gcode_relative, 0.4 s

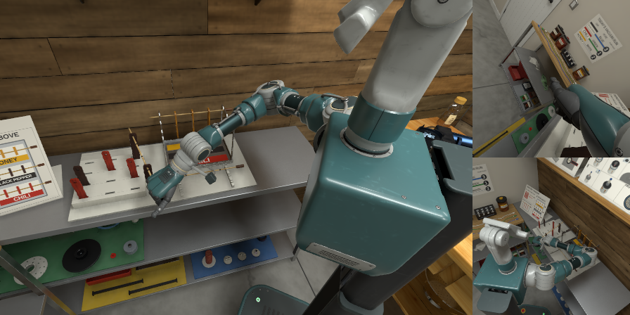R 507 -11 107, 25 7 -97, 35 92 16, 0, tips 54 100 78, 23 47 56, 5 45 53, -12 42 47, -29 43 47. Base. Camera 146 370 760, 23 -71 -67, -93 -37 7

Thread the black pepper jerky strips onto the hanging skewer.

G91 G1 X-5.6 Y-7.1 Z40.2 A-0.6 B-0.4 C2.0 S0.0
